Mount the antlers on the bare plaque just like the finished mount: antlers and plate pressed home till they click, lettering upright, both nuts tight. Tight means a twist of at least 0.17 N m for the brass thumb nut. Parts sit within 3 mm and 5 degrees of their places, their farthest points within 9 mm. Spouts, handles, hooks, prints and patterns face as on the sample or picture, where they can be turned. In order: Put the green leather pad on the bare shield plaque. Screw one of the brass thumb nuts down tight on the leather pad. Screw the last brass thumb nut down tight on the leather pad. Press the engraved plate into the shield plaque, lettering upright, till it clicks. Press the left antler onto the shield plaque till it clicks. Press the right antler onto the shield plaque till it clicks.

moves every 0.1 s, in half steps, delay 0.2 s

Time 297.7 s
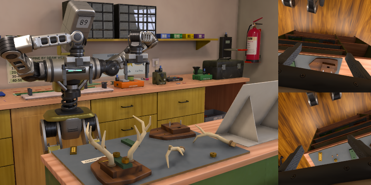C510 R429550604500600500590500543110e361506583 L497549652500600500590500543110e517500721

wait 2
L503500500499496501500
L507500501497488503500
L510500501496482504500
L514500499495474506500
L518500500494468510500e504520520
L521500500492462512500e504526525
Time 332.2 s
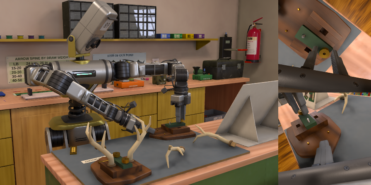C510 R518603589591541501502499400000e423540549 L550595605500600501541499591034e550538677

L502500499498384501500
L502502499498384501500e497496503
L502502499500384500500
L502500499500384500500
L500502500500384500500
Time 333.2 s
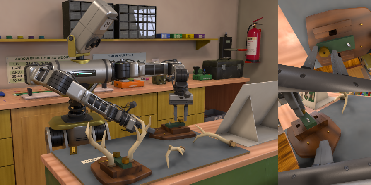C510 R518603589591541501502499400000e423540549 L550595605500600501402500481034e550538676

L502502499500384500500
L502502499500384500500
L501500497500384500500
L502502499500384500500
L502502499500384500500
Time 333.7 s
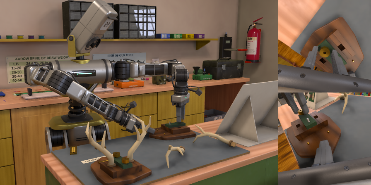C510 R518603589591541501502499400000e423540549 L550595605500600500484500401034e550538677

L502500499500384500500
L500502500500384500500
L502502499500384500500
L502502499500392500466
L502502499500434500500
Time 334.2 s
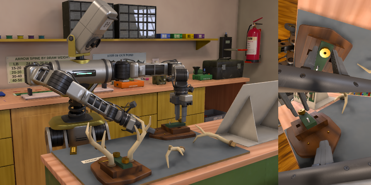C510 R518603589591541501502499400000e423540549 L550595605500600500573500432034e550539677

L502500499500478500500
hold
L499500498500508500500
L499500498500550500500
L499500498501594502500
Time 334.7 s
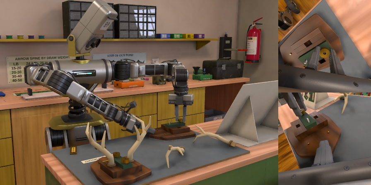C510 R518603589591541501502499400000e423540549 L550595605501600501594500465024e550539677

L499500498501614502500
L500502500500618500500
L500502500500620500500
L500502500503620501500
L499502498502618499500
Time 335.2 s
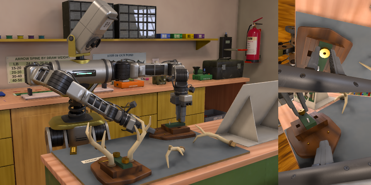C510 R518603588591541501502499400000e423540549 L550595605500600500531500405024e550539677

L500502500502618499500
L500502500502618499500
L500502500502618499500
L500502500502618499500
L500502500502618499500
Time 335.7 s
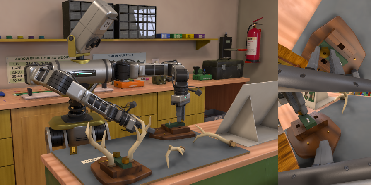C510 R518603588591541501502499400000e423540549 L550595605500600500420500439024e550540677

L500502500502618499500
L500502500502618499500
L500502500501618497500
L500502500499618498500
L502502499499618498500
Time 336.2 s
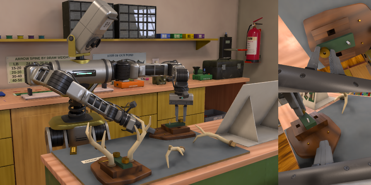C510 R518603589591541501502499400000e423540549 L550595605499600500411499545024e550540677

L502502499499618498500
L502502499499618498500
L502502499499618498500
L502502499499618498500
L501502497500618500500
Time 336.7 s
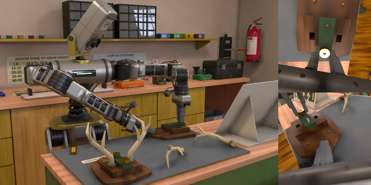C510 R518603588591541501502499400000e423540549 L550595605500600501490499599024e550540677

L501502497500618500500
L501502497498620501500
L502502499500620500500
L501502497500610500500
L501502497500568500500
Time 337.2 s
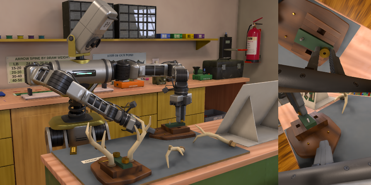C510 R518603589591541501502499400000e423540549 L550595605500600501591499542024e550541677

L501502497500524500500
hold
Le499492503
Le499488503
Le499488503
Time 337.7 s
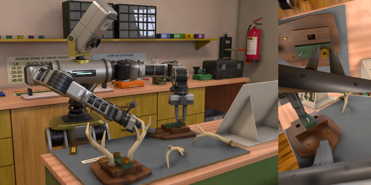C510 R518603589591541501502499400000e423540549 L550595605500600501599500513024e550540677

Le499488503
Le499488503
hold
hold
hold
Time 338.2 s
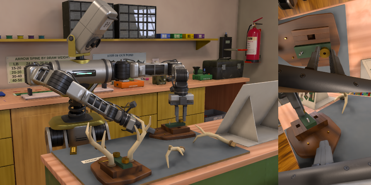C510 R518603589591541501502499400000e423540549 L550595605500600501599500513024e550538677

L499502498500488500511
L499502498500470500500
L502502499500434500500
L503502501498402501500
L502502499498388501500
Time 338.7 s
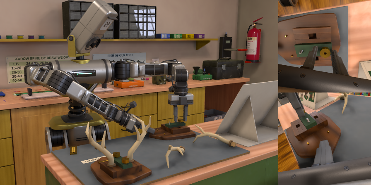C510 R518603588591541501502499400000e423540549 L550595605500600501596499529035e550538676

L502500499500384500500
L502502499501384502500
L502502499500384500500
L502502499500384500500
L500502500500384500500
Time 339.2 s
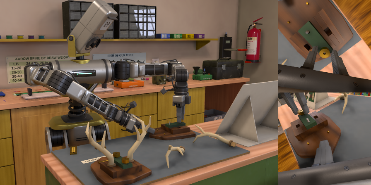C510 R518603589591541501502499400000e423540549 L550595605500600500521500598035e550539677

L502500499498384501500
L502500499498384501500
L502502499500384500500
L501502497500384500500
L501502497500384500500
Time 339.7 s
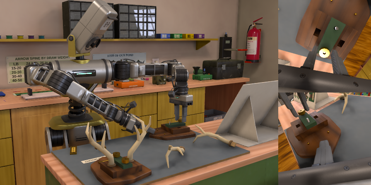C510 R518603589591541501502499400000e423540549 L550595605500600500416500554035e550539677

L500502500500386500500
L500502500500386500500
Re505500502 L502502499498384501500e501492502
L502502499498384501500
L502502499501384502500
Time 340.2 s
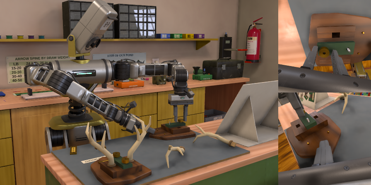C510 R518603588591541501502499400000e423540549 L550595605500600500413500450035e550539677

L500502500501384502500
L500500500500384500500
L502500499500384500500
L502502499500384500500
L502502499500384500500
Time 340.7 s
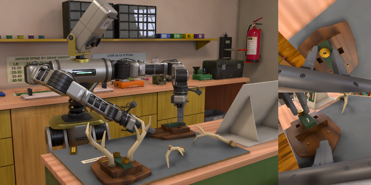C510 R518603588591541501502499400000e423540549 L550595605500600500494500400035e550539677

L501502497500384500500
L501502497498384501500
L500502500499392503465
L500500500501434502500
L502500499500476500500
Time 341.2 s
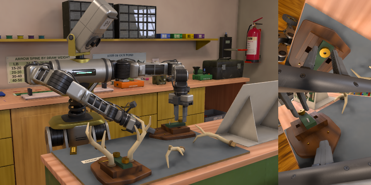C510 R518603588591541501502499400000e423540549 L550595605500600500590500457026e549539677

L502500499500496500500
L502500499500508500500
L502500499500550500500
L502502499502594499500
L502502499500614500500
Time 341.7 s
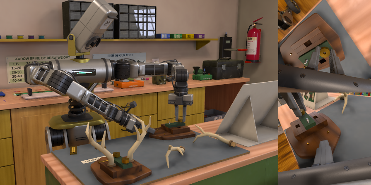C510 R518603588591541501502499400000e423540549 L550595605500600500592500460024e549539677

L502502499500618500500
L502502499501618497500
L501502497501618497500
L501502497499618498500
L501502497499620498500
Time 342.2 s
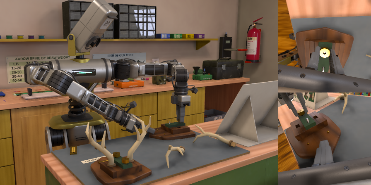C510 R518603588591541501502499400000e423540549 L550595605499600500509500400024e549539677

L501502497499620498500
L501502497499618498500
L501502497499618498500
L501502497499618498500
L501502497499618498500
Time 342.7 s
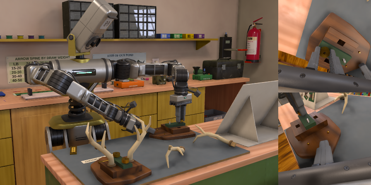C510 R518603589591541501502499400000e423540549 L550595605499600501409500459024e550540677

L501502496497618499500
L501502496497618499500
L501502496497620499500
L499502496497620499500
L499502496498618501500
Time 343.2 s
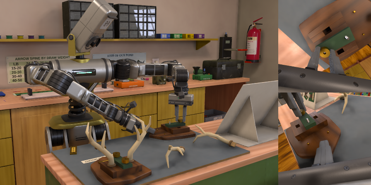C510 R518603589591541501502499400000e423540549 L550595605500600501423499564024e550540677

L499502496498618501500
L499502496498618501500
L499502498498618501500
L499502498498620501500
L499502498498620501500
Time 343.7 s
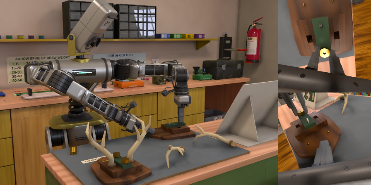C510 R518603588591541501502499400000e423540549 L550595605500600501523499597024e550540677

L499502498498618501500
L499502498500618500500
L499502498500610500500
L500502500500568500500
L500502500500524500500
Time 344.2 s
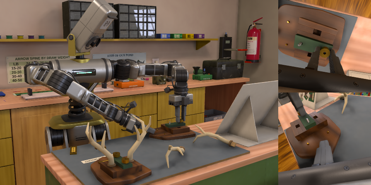C510 R518603588591541501502499400000e423540549 L550595605500600500597500524024e550540677

Le503498501
hold
hold
L500502500501488502511
L500502500501470502500
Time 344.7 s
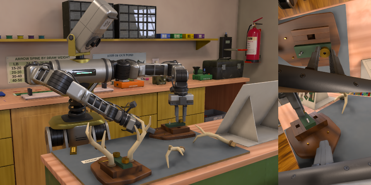C510 R518603588591541501502499400000e423540549 L550595605500600500599500513024e549540677

L502502499500434500500
L502502499500402500500
L502502499500388500500
L502500499500384500500
L502500499498384501500
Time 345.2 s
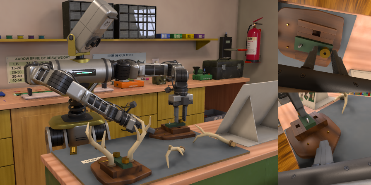C510 R518603588591541501502499400000e423540549 L550595605500600500576500565035e549540677

L502502499498384501500
L502502499501384502500
L501502497501384502500
L500502500500384500500
L500502500500384500500
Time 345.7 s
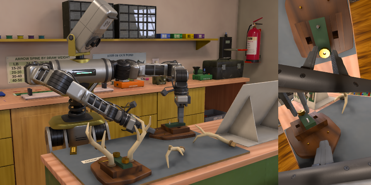C510 R518603588591541501502499400000e423540549 L550595605500600500477500597035e549541677

L502500499500386500500
L502502499500386500500
L502502499500384500500
L502502499498384501500
L502502499498384501500
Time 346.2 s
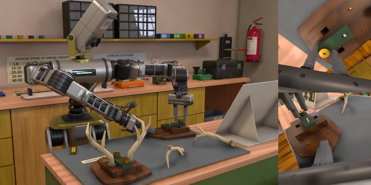C510 R518603588591541501502499400000e423540549 L550595605500600500403500524035e549541677

L500500500501384502500
L500500500501384502500
L501502497500384500500
L502502499500384500500
L502502499501384502500e502494499
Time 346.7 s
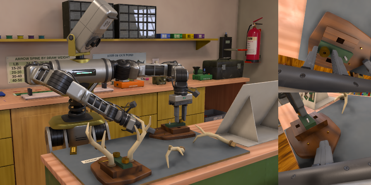C510 R518603588591541501502499400000e423540549 L550595605500600500443500418035e549541677

L502502499501384502500
L502502499500384500500
L500502500500384500500
L502500499500384500500
L502502499501384502500
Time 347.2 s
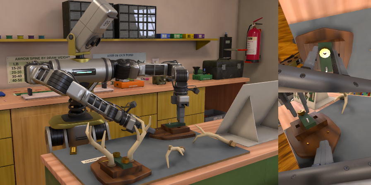C510 R518603588591541501502499400000e423540549 L550595605500600500537500407035e549540677

L500502500501392502466
L500502500500434500500
L502502499500478500500
hold
L501502497500508500500
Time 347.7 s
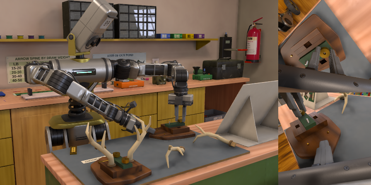C510 R518603588591541501502499400000e423540549 L550595605500600500594500466023e549540677

L501502497500550500500
L501502497500594500500
L501502497500614500500
L501502497500618500500
L501502497500618500500
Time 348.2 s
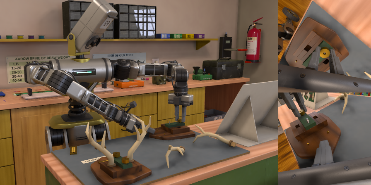C510 R518603589591541501502499400000e423540549 L550595605500600500560500420023e549541677

L501502497500618500500
L499502498500618500500
L500502500499618498500
L500502500499618498500
L501502497500618500500
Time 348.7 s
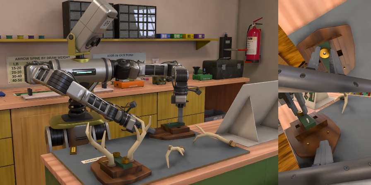C510 R518603588591541501502499400000e423540549 L550595605499600500454500411023e549541677

L501502497500618500500
L502502499497618499500
L500502500498618501500
L500502500500618500500
L502502499500618500500
